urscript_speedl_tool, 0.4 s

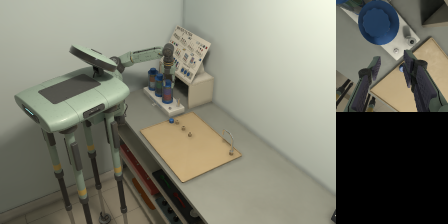R 4 1017 1790, 1 100 5, 97 0 -25, 43. Base. Camera 1243, 0 57 82, 100 0 0

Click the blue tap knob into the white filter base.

speedl(in_tool([-0.094, 0.034, 0.106, 0.05, 0.06, -0.71]), a=5)
rq_move(164)
set_base([0.000, 0.000, 0.000])
